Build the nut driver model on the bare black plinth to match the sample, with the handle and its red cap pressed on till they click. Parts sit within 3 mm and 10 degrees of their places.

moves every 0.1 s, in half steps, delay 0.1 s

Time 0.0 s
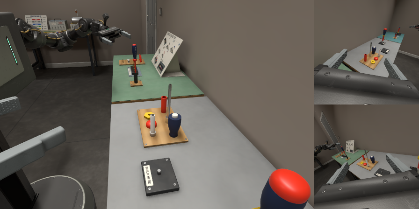C530 R458538298554508583583506445110e371572235 L454545484572516432430517431110e347560541

hold
R504500511
R511504527
R523508551
R534512576498502502496
R543514596495504505500
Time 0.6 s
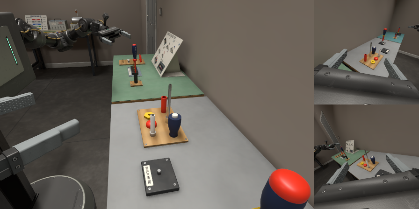C530 R462539305554508583583506445106e373571235 L454545484572516432430518431110e347560541

R545514602495506507496
R540514591495508507500
R531512571495508507500
R524510556495506505500
R523508547495506505495e557478511
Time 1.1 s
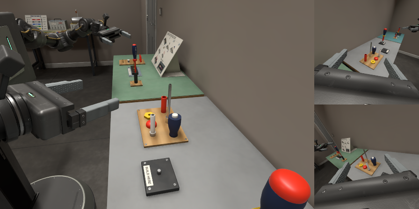C530 R471542327558516580580508441102e387556232 L454545484572516432430517431110e347560541

R526510554495508507500e585526537
R530512565492508511500e613554560
R533514573490508512494e628546575
R538516581487512514500
R542518591484516517492
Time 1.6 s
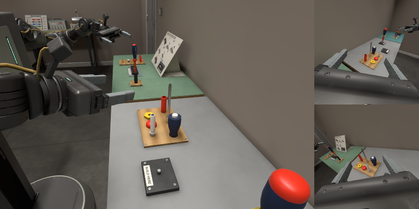C530 R479545343561526575575510435091e410560243 L454545484572516432430517431110e347560541

R544518600482518519500
R546518602482518521492e630420617
R546520600479520523500e611388609
R543520594477522524492e594368616
R541520591477522526500e579366627
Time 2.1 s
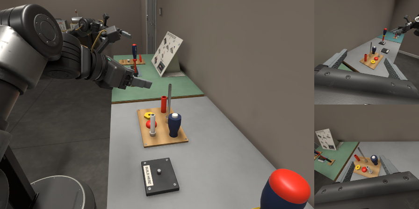C530 R490550368565547559562511423068e443547270 L454545484572516432430517431110e347560541

R541520591477522526492e557368635
R541522593479524526500e540376642
R539522593479524526492e522386649
R540520591479522526500e505392654
R540520591479522524495e489402661
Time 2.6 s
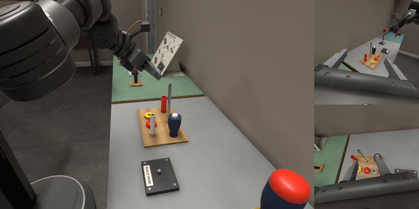C530 R501555391561571535544506411051e457516304 L454545484572516432430517431110e347560541

R534520578482520521500e478424646
R528522565486516518500e474450625
R521524541494510511500e483478580
R515528519e493498537
R509528504502500502500
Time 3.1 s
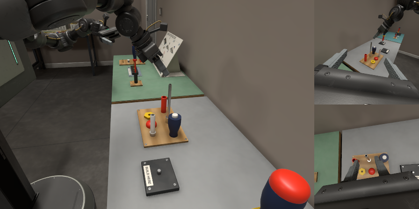C530 R509560407554582517531499405046e452499337 L454545485572516432430517431110e347560541

R506524501
R504516503
R502510502
R502508502
hold
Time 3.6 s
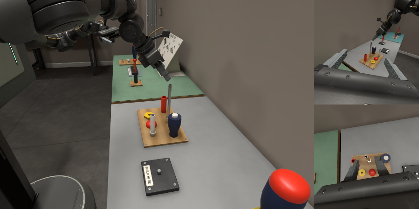C530 R510565408554582518531500405046e453501338 L454545484572516432430517431110e347560541

R500504498
R500502498
hold
hold
R504514503
R507530505500500500497
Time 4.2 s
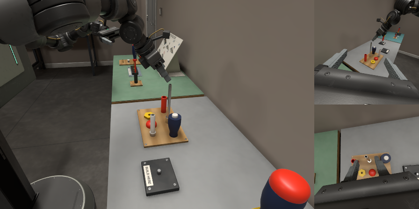C530 R510566408554582518532500405046e453502338 L454545484572516432430517431110e347560541

R515556507
R522572510
R524580511500500500490
R523574508500500500487
R517558505
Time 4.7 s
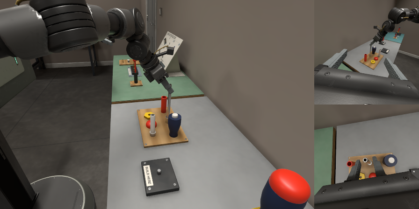C530 R515582410553583518531500405030e455511342 L454545484572516432430517431110e347560541

R512542502500500498495
R508528502
R506520501
R504510501
hold
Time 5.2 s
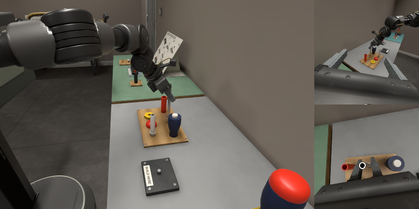C530 R518590411554582518531500405025e456519344 L454545484572516432430517431110e347560541

hold
R500498500500500500475
hold
hold
hold
hold
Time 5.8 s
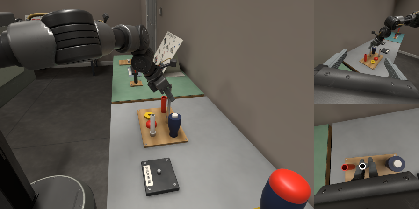C530 R518591411554582518531500405012e456519344 L454545484572516432430517431110e347560541

hold
R498484500
R498464500
R500430500
R500402500
R499386496
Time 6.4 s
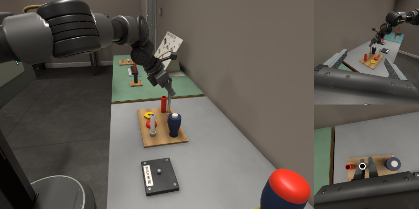C530 R518582411554582518531500405012e456515344 L454545484571516432430517431110e347560541

R496384489
R495404462
R492432433e497450432
R488472404e505470399
R485504389
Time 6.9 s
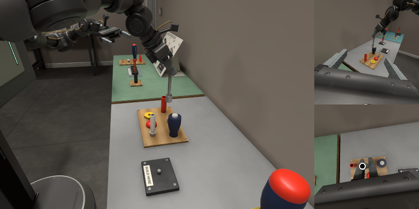C530 R516559402554582518531500405012e453500337 L454545485571516432430517431110e347560541

R483530385
R483542387
R483548389
R482546391
R483542389
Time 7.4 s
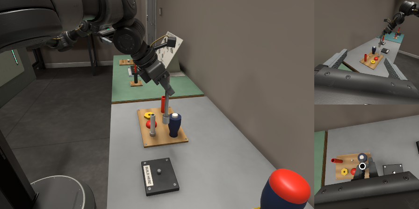C530 R512567373554582518531500405012e454502307 L454545484571516432430517431110e347560541

R483538389e476524393
R483528389e469520398
R484520393e462518401
R486514412
R488512435
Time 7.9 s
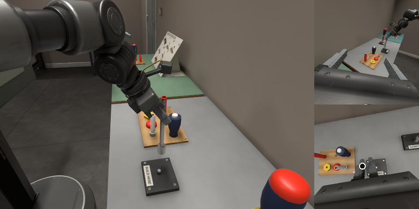C530 R508575346554582518531500405012e447509281 L454545484571516432430517431110e347560541

R492516466
R498522487
R500522500
R500518500
R500512500
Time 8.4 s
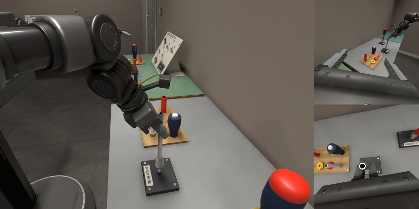C530 R507580339554582518531500405012e444513273 L454545484572516432430517431110e347560541

R498508500
hold
hold
hold
R500506500
R498516500
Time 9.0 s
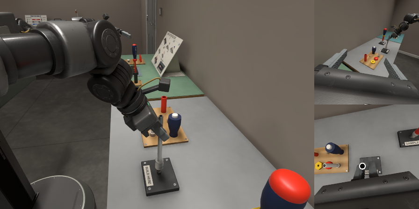C530 R507581339554582518531500405012e444514273 L454545484572516432430517431110e347560541

R498520502
R500518502
R500516500
R498512500
R498512500
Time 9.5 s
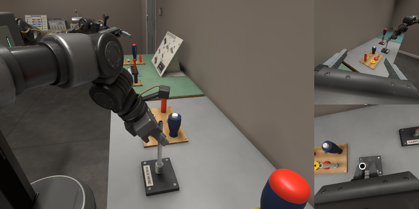C530 R507586340554582518531500405012e445517273 L454545484572516432430517431110e347560541

R498512500
R500514500
R500510500
R498506500
hold
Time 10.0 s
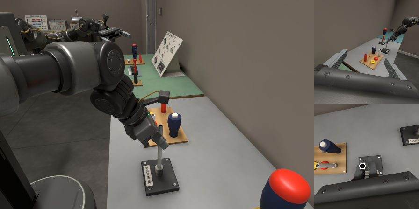C530 R507589340554582518531500405012e445519273 L454545484572516432430517431110e347560541

hold
hold
R500504500500500502513
hold
hold
hold
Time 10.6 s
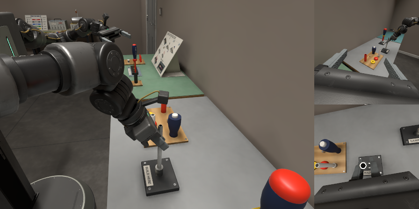C530 R507589340554582517531500405025e445519273 L454545484572516432430517431110e347560541

R498498498502500500510
R491484496
R479468492
R465446489e481458484
R455434489500500500503e477454481
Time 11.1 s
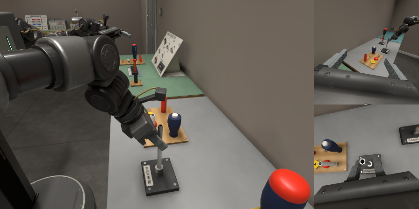C530 R504585339554582518531501405035e444518271 L454545484572516432430517431110e347560541

R457440510498498500500e488456498
R465460536498496502503
R478490571
R489514598499496504504
R495526613499494504500
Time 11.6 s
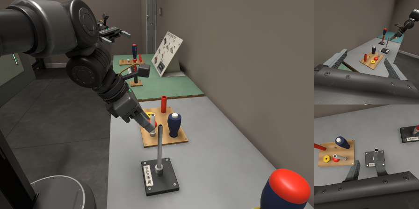C530 R495576347553583519533500406045e443508274 L454545484572516432430518431110e347560541

R495528613500494502500
R495526609500494502500e537500605
R494526607500494502505
R495526601
R498528585500496502500
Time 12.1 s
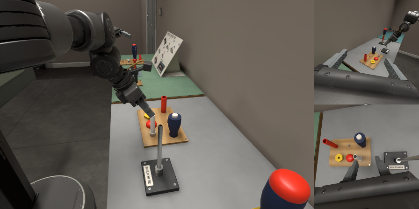C530 R494583375550584521538500408050e454509300 L454545484572516432430517431110e347560541

R503530558
R507530530
R506526509
R506518503
hold
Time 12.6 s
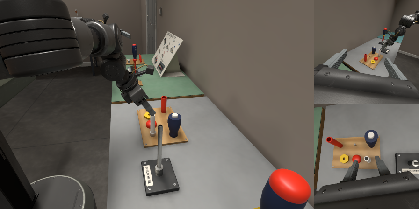C530 R496590386549585521539500408050e458514313 L454545484572516432430517431110e347560541

hold
hold
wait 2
R500500500
R502508500
R506520503
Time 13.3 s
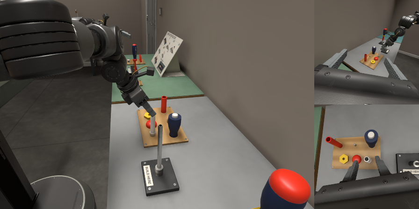C530 R496590386549584521539500408050e458515313 L454545484572516432430517431110e347560541

R509536504500500500492
R515550507
R515554507500500500486
R513546505
R509532504500500498495
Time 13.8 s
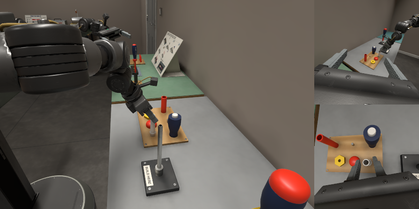C530 R499601387549585521539500408036e459522315 L454545484572516432430517431110e347560541

R506522503
R504512503
R502506500
hold
hold
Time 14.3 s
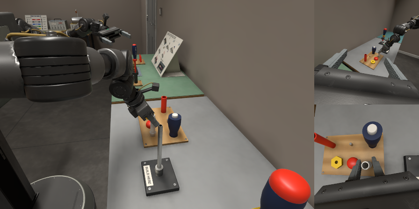C530 R500605388550584521539500408031e459526316 L454545484572516432430517431110e347560541

R500500500500500500469
hold
hold
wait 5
R498484500
R498466500
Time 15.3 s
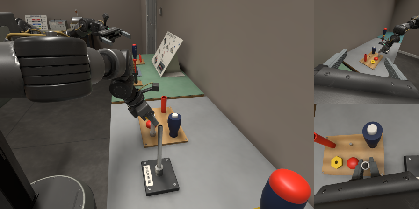C530 R500605388550584521539500408018e459526316 L454545484572516432430517431110e347560541

R500436500e494450499
R501412496
R501396486500502502500
R503392472500506502500
R507396452500510500500
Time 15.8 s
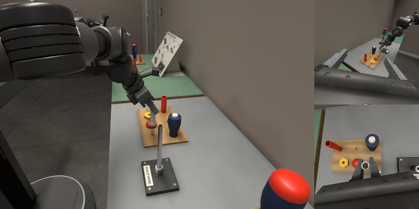C530 R500589387550584521539500408018e458514314 L454545484571516432430517431110e347560541

R510404439500514500500
R512412429500516500500e470430454
R511414423500516500500e462422454
R510418416498516500500e456422451
R511422412498516500500e455434451
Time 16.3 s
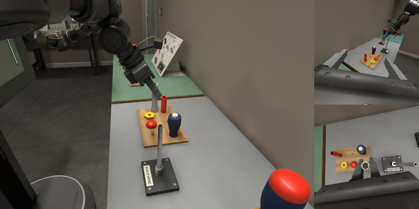C530 R502564372552584516528500404018e451497303 L454545484571516432430517431110e347560541

R514428407500516500500e458450445
R515442403500514500500e458462441
R514464405e461474440
R511486412e469490441
R508504436500502500500
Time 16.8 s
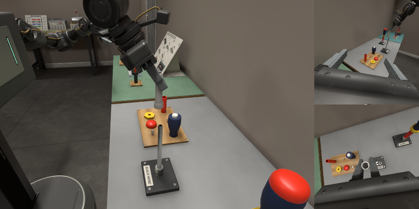C530 R505549348553584509517500401018e440485289 L454545484571516432430517431110e347560541

R506514460
R503520484
R501518496
hold
hold
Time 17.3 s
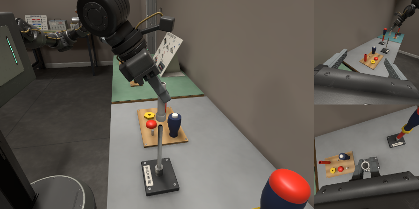C530 R507551339553584509516500401018e438487282 L454545484572516432430517431110e347560541

hold
R500510500
R500520500
R500524500
R498520498
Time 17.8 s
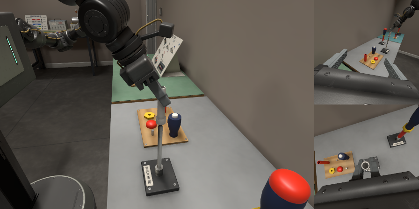C530 R507554339553584509516500401018e439488281 L454545484572516432430517431110e347560541

R498520498
R498526500
R500540500
R500554500
R500562500
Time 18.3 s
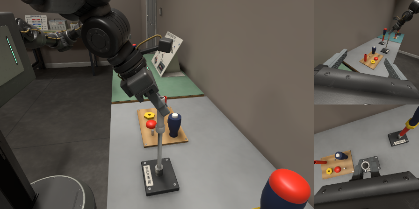C530 R506560339554584509516500401018e440492281 L454545484572516432430517431110e347560541

R500562498e513530498
R500562500e513530498
R498562500e513532498
R498562500e514534501
R500562500
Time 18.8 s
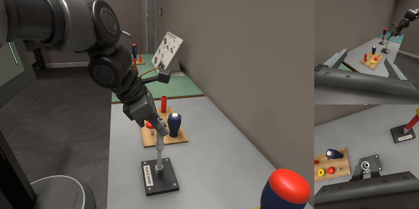C530 R506578339553584509516500401018e444500281 L454545484572516432430517431110e347560541

R500562500
R500562500
R500554500
R498544500
R498530500
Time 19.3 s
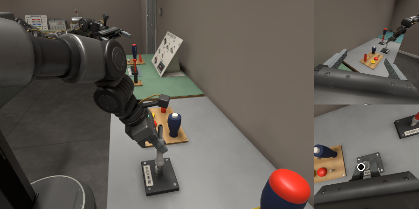C530 R507593339553584509516500401018e447509281 L454545484572516432430517431110e347560541

R500518500
R500510500
hold
hold
R500502500500500502513
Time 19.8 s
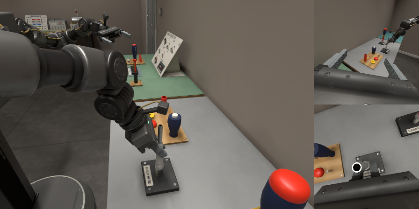C530 R506596339554584509516500401018e448512281 L454545484572516432430517431110e347560541

hold
hold
hold
R494490499500500500511
R484474497
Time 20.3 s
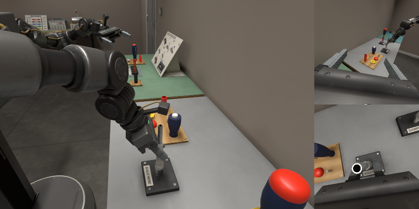C530 R506596339553584508516500401038e448512281 L454545484572516432430517431110e347560541

R473452495
R456432494e475448481
R455428512502496500500e479444494
R468446541500494500500
R486472575500490500504
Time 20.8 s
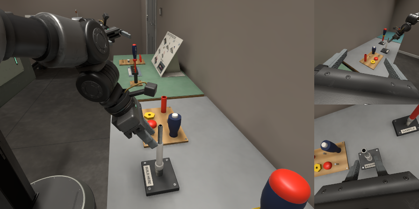C530 R498583340553584510518501402042e444503278 L454544484571516432430518431110e347560541

R503496602500488500500
R512508616500486500505
R513514621500484498500e534506598
R513512621500484498500e528506599
R511512620500484498500e524512598
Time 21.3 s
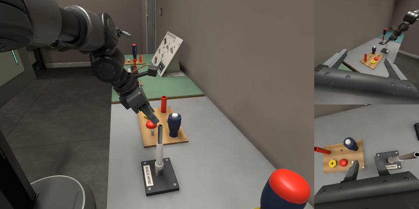C530 R499583367552584516529500404047e451501297 L454545484572516432430517431110e347560541

R514510619502486498503e518514595
R514514619503484496500
R514512619501484496500
R513512621500484498500
R513510621500484498503
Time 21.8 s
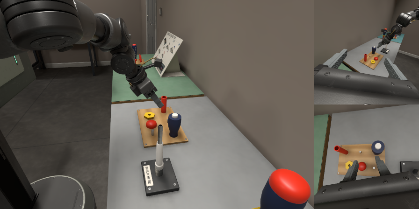C530 R503586397551583523542500409050e456505322 L454545484572516432430517431110e347560541

R513512621502484498500
R515512615503486496500
R513514604502488498500e484524595
R511516582500490498500
R511524551
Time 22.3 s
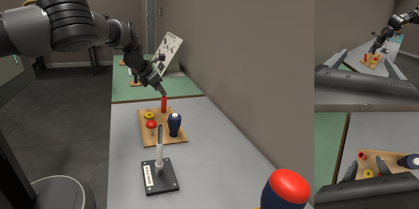C530 R506589425548583530552501415053e454512347 L454545484572516432430517431110e347560541

R512528525500496498500
R511522508
R506514501
hold
hold
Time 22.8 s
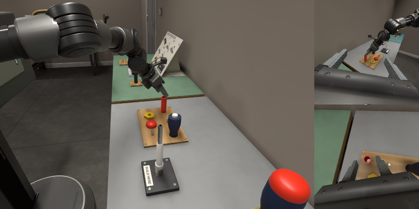C530 R508594431548582531554500416053e452517355 L454545484572516432430517431110e347560541

hold
hold
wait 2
R504512501
R507528503500502500496
R513546507
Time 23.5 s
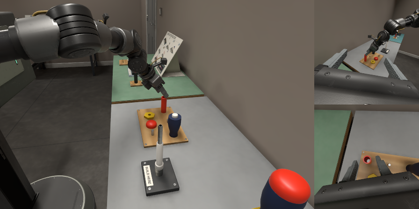C530 R509596431548582531554500416053e453518355 L454545484572516432430517431110e347560541

R517554509500500498491
R515550509
R511538506500500500495
R505526505
R504520503
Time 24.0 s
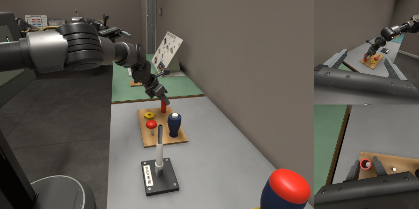C530 R512606433548582531554500416039e452527360 L454545484572516432430517431110e347560541

hold
R502502500
hold
R500500500500500500461
hold
hold
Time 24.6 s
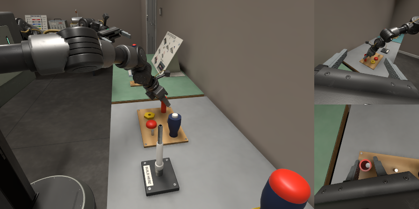C530 R513609433548582531554500416039e451530361 L454545484572516432430517431110e347560541

hold
hold
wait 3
R498484500
R498464500
R500434498
